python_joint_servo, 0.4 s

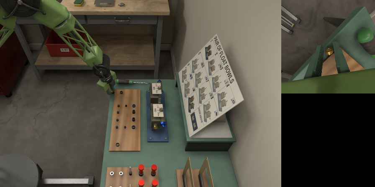R joints -5 46 109 18 18 36, 852 89 885, 13 11 -99, 73 67 17, 26. Torso joints 689. Base. Camera 764 -809 1866, 19 64 -75, 96 -28 1
arm.servo_j([-0.083, 0.795, 1.906, 0.315, 0.314, 0.620])
arm.gripper.move(0.026)
torso.move(0.689)
base.move(0.000, 0.000, 0.000)

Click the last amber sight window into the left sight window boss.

arm.servo_j([-0.083, 0.795, 1.907, 0.316, 0.313, 0.620])
arm.gripper.move(0.010)
base.move(0.000, 0.000, 0.001)
